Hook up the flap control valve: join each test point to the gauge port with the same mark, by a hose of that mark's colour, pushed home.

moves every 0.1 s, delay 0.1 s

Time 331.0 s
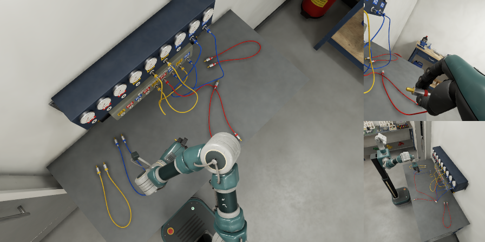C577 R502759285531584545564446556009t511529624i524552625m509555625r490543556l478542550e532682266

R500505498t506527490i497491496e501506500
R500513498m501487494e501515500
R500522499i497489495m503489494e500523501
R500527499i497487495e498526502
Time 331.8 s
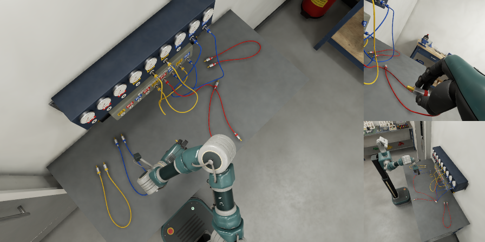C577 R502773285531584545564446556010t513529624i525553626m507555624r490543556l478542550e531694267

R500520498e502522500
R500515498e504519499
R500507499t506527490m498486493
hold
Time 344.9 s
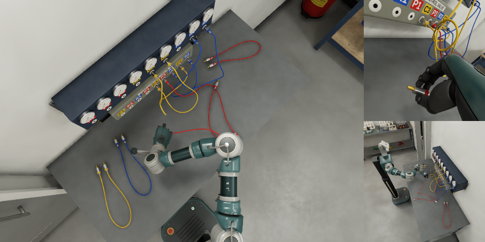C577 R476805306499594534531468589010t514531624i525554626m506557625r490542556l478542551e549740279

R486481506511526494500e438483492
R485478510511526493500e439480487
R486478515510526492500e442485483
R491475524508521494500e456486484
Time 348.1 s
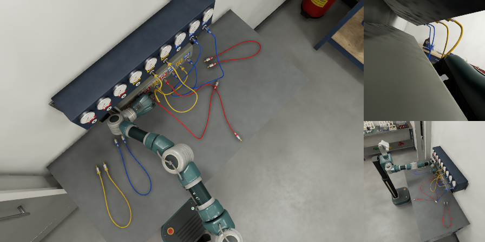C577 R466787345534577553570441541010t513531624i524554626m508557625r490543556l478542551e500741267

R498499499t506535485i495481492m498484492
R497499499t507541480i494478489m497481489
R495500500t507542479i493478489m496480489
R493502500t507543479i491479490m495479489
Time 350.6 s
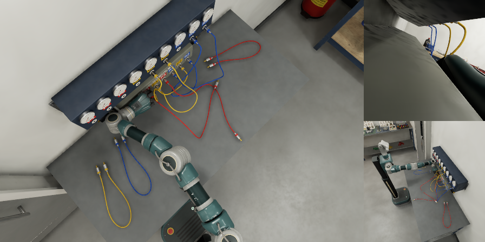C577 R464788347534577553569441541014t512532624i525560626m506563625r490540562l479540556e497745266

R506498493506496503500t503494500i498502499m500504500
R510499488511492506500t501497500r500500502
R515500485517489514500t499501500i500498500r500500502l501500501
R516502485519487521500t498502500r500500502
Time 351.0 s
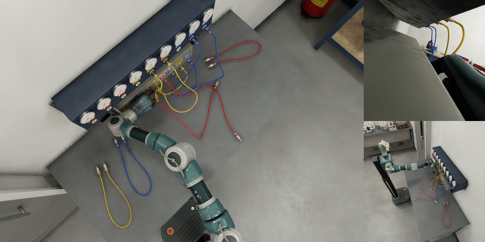C577 R465787345528574561570441541030t517524624i523568625m506569625r490540564l478540558e505740270

R513502487517489528500l500500501
R510502490512492532500m500499500
R507501493507495535500t500501500
R506502496504497536500
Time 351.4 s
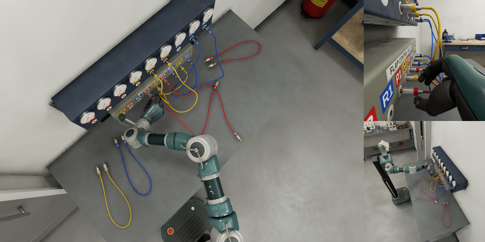C577 R469788341494562578582459540028t515525624i524567625m506570625r490540566l478539559e525735277

R505502497501498536500m500499500
R505502498499499536500m500498500
R504502498497500536500
R504502499496500536500
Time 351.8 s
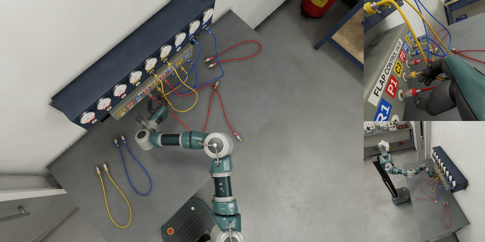C577 R471788341460547578591508542026t515526624i524567625m506568625r490540566l478539559e544739279

R503502499495500535500
R503502499494500535500
R502503499493499535500
R502503499492499535500
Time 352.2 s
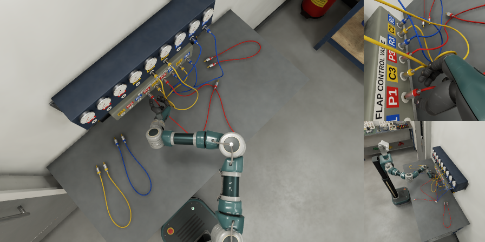C577 R471789341443531576579547539026t515526624i524567625m506567625r490540566l478539559e554742279

R502502499491500535500
R501502499491500534500
R501502499492499529500i499500500e524507494
R501502498493499523500
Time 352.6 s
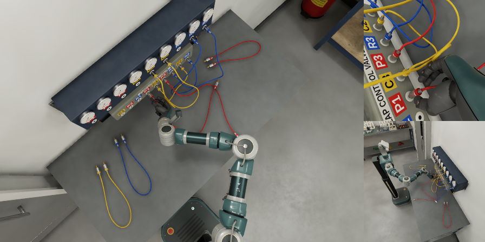C577 R471789341433510574547583531026t515526624i524567625m506567625r490540566l478539559e566747277

R500501498496499513500
hold
Ri501500500
R500499499500500500500
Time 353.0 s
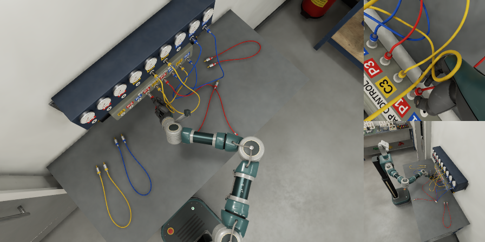C577 R471789341431500572527593526026t515526624i523567625m506567625r490540566l478539559e571748275

hold
hold
Rr499500501
hold
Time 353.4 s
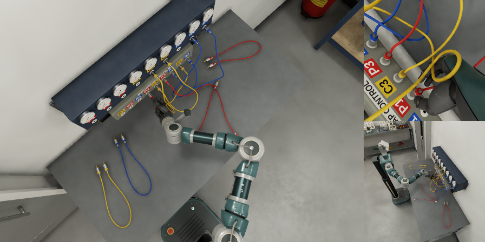C577 R471789341431500572527593525026t515526624i524567625m506567625r490540566l478539559e571748275

Rt501513500i497491500m497489501
hold
Ri498491500m498489500
Ri499493500m500495499
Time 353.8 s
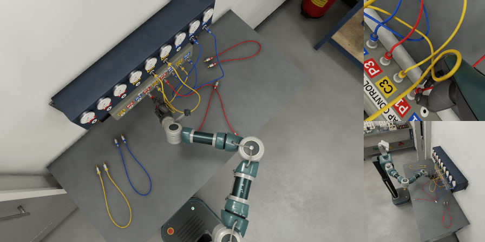C577 R471789341431501572527593525010t516535625i522561625m504559626r489540567l478539560e571748275

hold
Rm501497499
Rm501497498
Rm501496498
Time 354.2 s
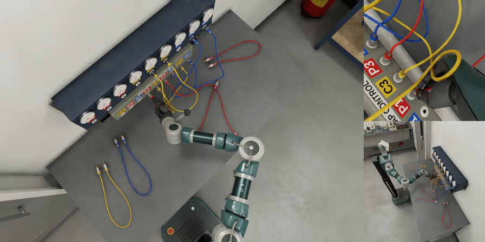C577 R471789341431501572527593525001t516539624i521555626m504555626r489540567l478539560e571748275

Rm500496498
Rm500496498
Rt499501500
hold
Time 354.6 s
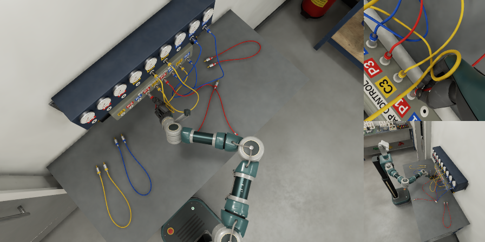C577 R471789341431501572527593525000t516539624i521554625m504554625r489540567l478539560e571748275

Rt498502500m499496499
Rm499497499
Rt498502500
R498499500m501498499
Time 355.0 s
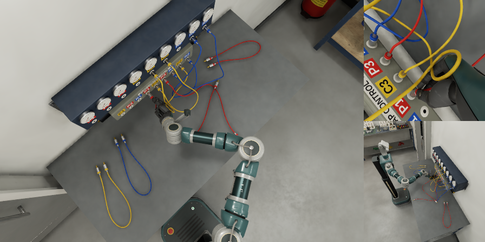C577 R471789341431501572527593525000t515539625i521554625m503554625r489540567l478539560e571748275

R496499502
R495498503
R494497505t499500499m500501500
R493497505501500501500t499501498m501501500
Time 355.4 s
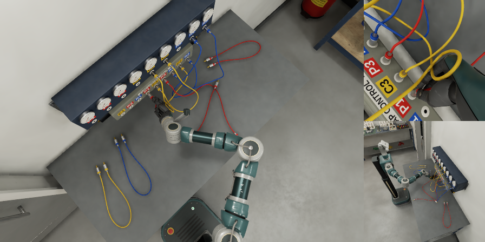C577 R471789342431501573528593525001t515538625i521554625m504554625r489540567l478539560e570748276

R492496506t499502497
R491496506t499504497m501502503
R490495507t499506498
R488495509t499508499m500502504
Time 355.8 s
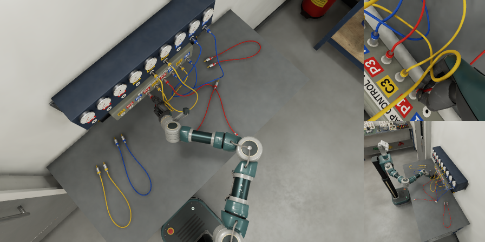C577 R470789342431501573528593525002t515537624i521554625m505553623r489540567l478539560e569749276

R486494511t499511499m499501504
R485494512
R484495512t498503500m499502503
R485494510501500501500t498503499m500504505
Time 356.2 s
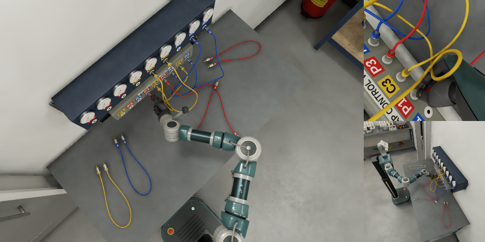C577 R469789343431501573528593525000t515539625i521554625m504553623r489540567l478539560e567749276

R486494509t498504498m500503504
R491495505t498505497m501502504
R496496501t498506496
R499498498t498507496m501501504
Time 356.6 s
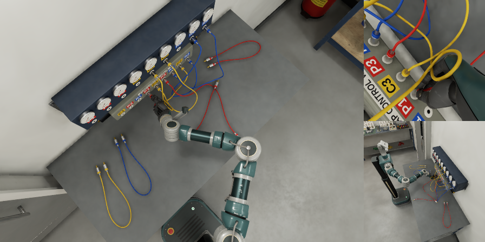C577 R469789343431501573528593525001t515538624i521554625m504553624r489540567l478539560e567749277

R499498496
R498498497
hold
R497499499
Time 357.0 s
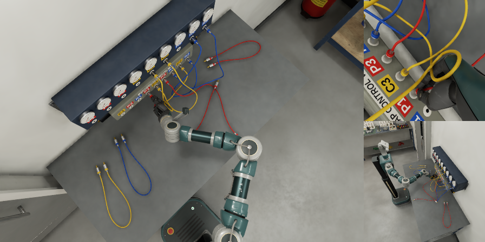C577 R470789342431501573528593525000t514539623i521554625m505554626r489540567l478539560e569749276

hold
R498499499
Rt501492502i503508500m501509499r501500499
Rt501485502i503512500m502515498
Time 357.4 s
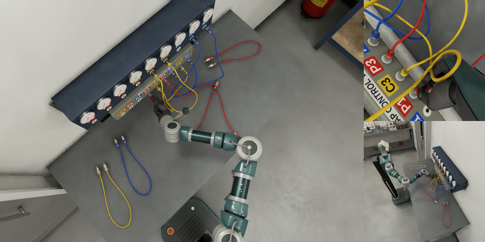C577 R470789342431500573527593526000t514539623i521554625m505554626r489540567l478539560e569749276

Rt501483502m502516498
Rt500492501m501507500
Rt500499500m500500501
Rt500503500m499497501
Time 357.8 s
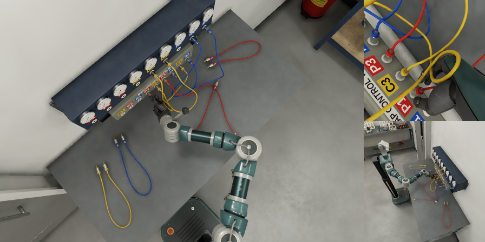C577 R469789342431500573527593526027t515525625i524566625m507569625r490540566l478539559e569749276

R502498498
R507497495
R516493489
R525486481
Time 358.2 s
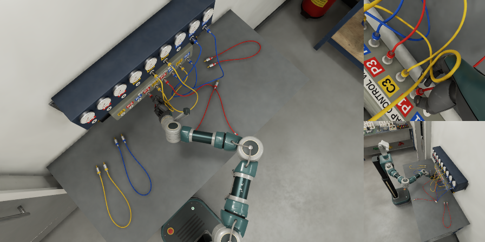C577 R471788342431500573527593526024t515527625i524566625m506567625r490540566l478539559e570749276

R529478475
R526471471
R518471472
R511473476
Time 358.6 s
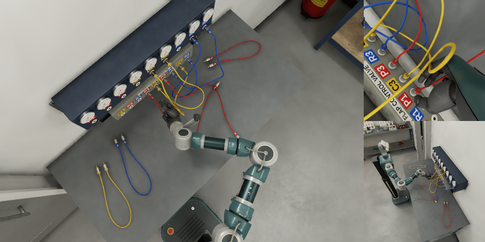C577 R482779332431500573527593526024t515527625i524566625m506567625r490540566l478539559e582748271

R505482484e509494494
R502490492
R500497497
hold
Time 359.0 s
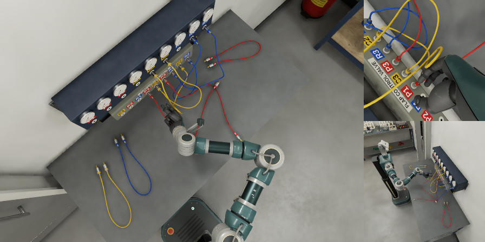C577 R484773327431500573527593526024t515527625i524566625m506567625r490540566l478539559e587745268

hold
hold
hold
B500501500
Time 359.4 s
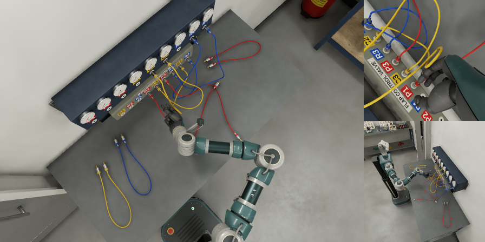C577 R484773327431500573527593526024t515527625i524566625m506567625r490540566l478539559e587745268

B500509500
B500524500
B500542499
B501554499
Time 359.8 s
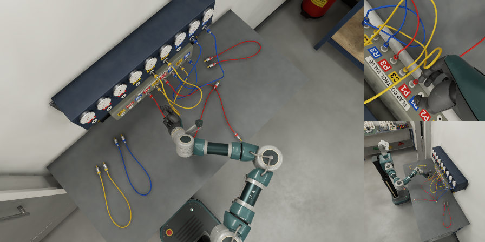C577 R481774324431500573527593525024t515527625i524566625m506567625r490540566l478539559e584745266

B501558500
B501554500
B500543500
B500527499
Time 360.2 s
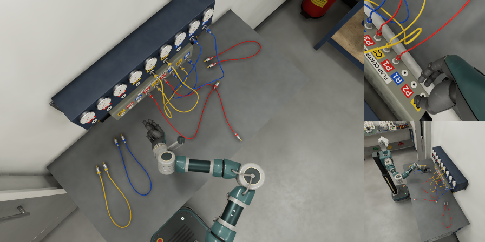C577 R463773307431500573527593526024t515527625i524566625m506567625r490540566l478539559e568745251

hold
hold
hold
hold
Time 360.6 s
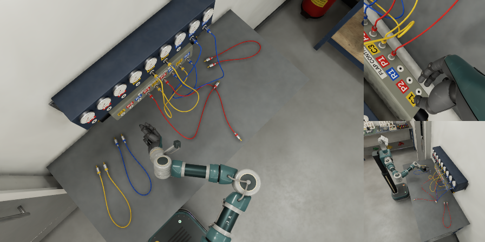C577 R462773305432500573527593525024t515527625i524566625m506567625r490540566l478539559e564745246

hold
hold
hold
hold
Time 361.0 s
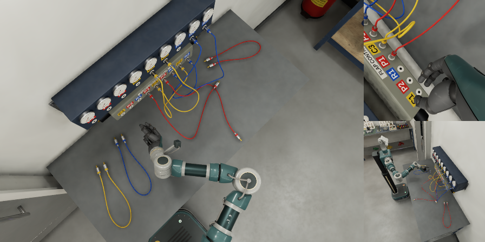C577 R461773305432500573527593526024t515527625i524566625m506567625r490540566l478539559e564745246

hold
hold
R504502489499498494500t500499500i500501500m500501500
R507506480498496487500t500497500i500503500m500503500
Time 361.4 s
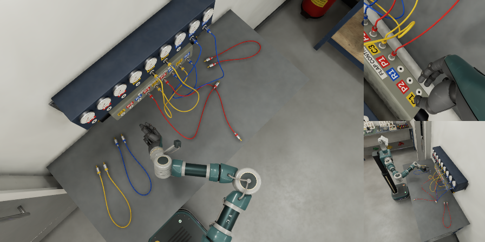C577 R461773305432500573527593526024t515527625i524566625m506567625r490540566l478539559e564745246

R501512475496493480500
R492518478495491475500
R484520482494490472500
R482520487493491471500
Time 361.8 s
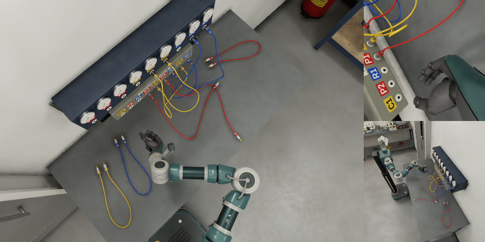C577 R461780296428524565550583525030t515524625i524569625m506570625r490540566l478539559e562745247

R482518490492491472500
R481517493492491472500e458490515
R481516494492491472500e454489513
R480517495491491472500e450490511
